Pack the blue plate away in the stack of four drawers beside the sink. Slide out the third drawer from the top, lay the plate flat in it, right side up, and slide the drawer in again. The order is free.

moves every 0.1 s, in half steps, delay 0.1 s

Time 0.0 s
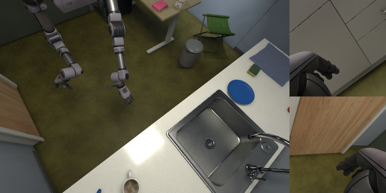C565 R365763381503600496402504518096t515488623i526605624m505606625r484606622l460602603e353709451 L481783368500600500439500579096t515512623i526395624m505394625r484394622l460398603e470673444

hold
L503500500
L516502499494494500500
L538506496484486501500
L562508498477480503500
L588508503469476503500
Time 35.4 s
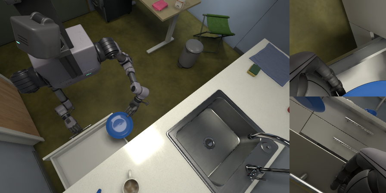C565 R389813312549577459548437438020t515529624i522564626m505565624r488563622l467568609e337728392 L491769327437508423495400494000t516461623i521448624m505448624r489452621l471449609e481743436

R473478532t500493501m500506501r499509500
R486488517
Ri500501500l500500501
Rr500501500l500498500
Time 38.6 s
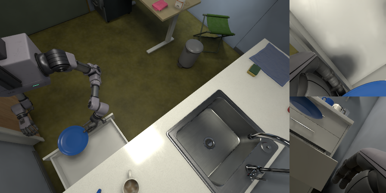C565 R309809303542577453539437432038t515520624i523573626m505573626r487573622l466574610e270724386 L417770296427507432495400495000t516461623i521448624m505448624r489452621l471449609e423743406

L569530471500490500500t504466481m500506498
L579538467501490499500
L581546465501490499500
L574552467503490497500
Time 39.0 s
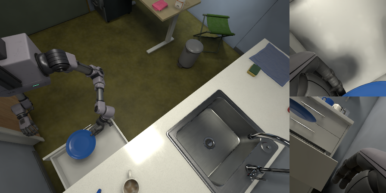C565 R309809303543577453539437432038t515520624i523573626m505573626r487573622l466574610e270724386 L433777289431509428494400493000t515461623i521447624m505448625r489451621l471449609e431743398

L558564473506492494500
L538576482509494492500
L518584490513496490500
L503586494514498489500
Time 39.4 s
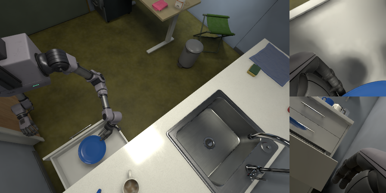C565 R309809302542577453539437432038t515520624i523573626m505573626r487573622l466574610e270724386 L445793284436517425489401487000t515461623i521447624m505448625r489451621l471449609e428747386

L497580497514498486500
L496568499514498486500
L496552499516500487500
L497538497516500487500
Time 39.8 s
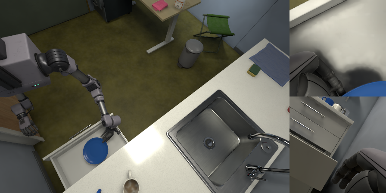C565 R309809303542577453539437432038t515520624i523573626m505573626r487573622l466574610e270724386 L445810284438531428480405476000t515461623i521447624m505448625r489451621l471449609e420751377

L499528496513500487500
L499524499510500490500
L499512499t506466481m500508496
L500504500501498499500
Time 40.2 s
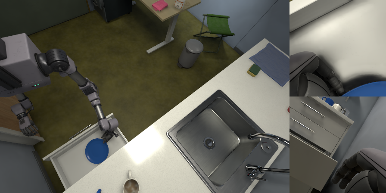C565 R309809302542577453539437432038t515520624i523573626m505573626r487573622l466574610e270724386 L444817284441543432472410467000t515461623i521448624m505448625r489451621l471449609e416752372

hold
hold
L499504499507500496500
L499510499514500489500
